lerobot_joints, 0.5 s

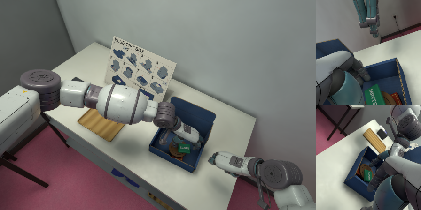R joints 59 58 -57 104 94 -59 -64, 634 -228 148, 25 2 -97, -3 100 1, 23, tips 21 28 153, 23 89 154, 8 54 93. L joints 79 32 -91 95 67 -40 5, 671 -59 76, 3 -3 -100, -48 88 -4, 71, tips 21 -12 153, 30 -103 155, 6 -103 154. Torso joints 552. Camera 264 -98 883, 53 28 -80, 54 -84 7
{"right_j1.pos": 58.6, "right_j2.pos": 57.8, "right_j3.pos": -56.8, "right_j4.pos": 103.6, "right_j5.pos": 93.6, "right_j6.pos": -59.0, "right_j7.pos": -64.0, "right_grip.pos": 20, "right_thumb_x.pos": 21.1, "right_thumb_y.pos": 27.6, "right_thumb_z.pos": 153.3, "right_index_x.pos": 22.6, "right_index_y.pos": 88.8, "right_index_z.pos": 154.4, "right_middle_x.pos": 8.4, "right_middle_y.pos": 54.0, "right_middle_z.pos": 93.0, "left_j1.pos": 79.4, "left_j2.pos": 31.9, "left_j3.pos": -91.5, "left_j4.pos": 94.5, "left_j5.pos": 66.8, "left_j6.pos": -40.0, "left_j7.pos": 5.1, "left_grip.pos": 59, "left_thumb_x.pos": 21.2, "left_thumb_y.pos": -12.4, "left_thumb_z.pos": 153.1, "left_index_x.pos": 29.6, "left_index_y.pos": -103.5, "left_index_z.pos": 154.6, "left_middle_x.pos": 5.8, "left_middle_y.pos": -103.4, "left_middle_z.pos": 154.3, "t1.pos": 552.2}

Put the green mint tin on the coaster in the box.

{"right_j1.pos": 58.7, "right_j2.pos": 57.8, "right_j3.pos": -56.8, "right_j4.pos": 103.6, "right_j5.pos": 93.6, "right_j6.pos": -59.0, "right_j7.pos": -63.9, "right_grip.pos": 20, "right_thumb_x.pos": 21.3, "right_thumb_y.pos": 28.5, "right_thumb_z.pos": 152.9, "right_index_x.pos": 22.5, "right_index_y.pos": 88.6, "right_index_z.pos": 154.4, "right_middle_x.pos": 8.3, "right_middle_y.pos": 54.2, "right_middle_z.pos": 93.2, "left_j1.pos": 79.1, "left_j2.pos": 30.6, "left_j3.pos": -92.1, "left_j4.pos": 92.7, "left_j5.pos": 67.8, "left_j6.pos": -41.0, "left_j7.pos": 3.9, "left_grip.pos": 60, "left_thumb_x.pos": 21.3, "left_thumb_y.pos": -12.1, "left_thumb_z.pos": 153.1, "left_index_x.pos": 29.6, "left_index_y.pos": -103.2, "left_index_z.pos": 154.5, "left_middle_x.pos": 5.8, "left_middle_y.pos": -103.6, "left_middle_z.pos": 154.3, "t1.pos": 552.2}
